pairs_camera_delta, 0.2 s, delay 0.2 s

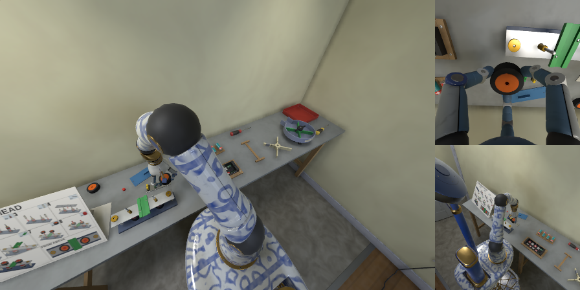R -263 166 724, -1 68 74, -100 2 -3, 52, tips 0 -35 146, 29 17 146, -30 16 146. Base. Camera 802, 0 -67 -74

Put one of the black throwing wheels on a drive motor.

position x=-40 y=+33 z=-64 rotation rx=-0.2 ry=+2.3 rz=+2.4 grip=-15 thumb thumb_x=+0 thumb_y=+12 thumb_z=-3 index index_x=-15 index_y=-8 index_z=-5 middle middle_x=+14 middle_y=-8 middle_z=-5
